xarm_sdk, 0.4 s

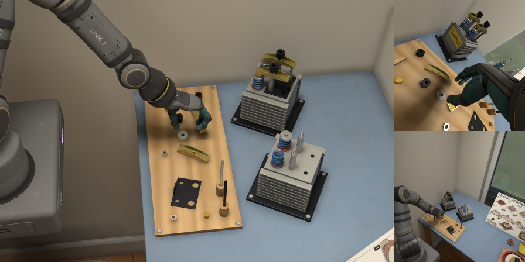R 441 147 52, 0 0 -100, 100 -6 0, 36, tips 13 15 105, 20 63 105, 6 64 106. Base. Camera 355 -720 1071, 8 64 -77, 99 -12 0
arm.set_servo_cartesian([441.4, 147.3, 52.1, 179.9, 0.0, 86.6])
arm.set_gripper_position(378)
arm.move_thumb(12.7, 15.2, 104.8)
arm.move_index(20.3, 63.4, 105.3)
arm.move_middle(5.7, 63.9, 105.5)
base.move(0.0, 0.0, 0.0)

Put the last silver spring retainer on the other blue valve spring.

arm.set_servo_cartesian([430.4, 154.1, 45.0, 179.9, 0.0, 85.2])
arm.set_gripper_position(380)
arm.move_thumb(12.8, 15.0, 104.8)
arm.move_index(20.3, 63.5, 105.2)
arm.move_middle(5.7, 64.0, 105.5)
base.move(0.0, 0.1, 0.0)
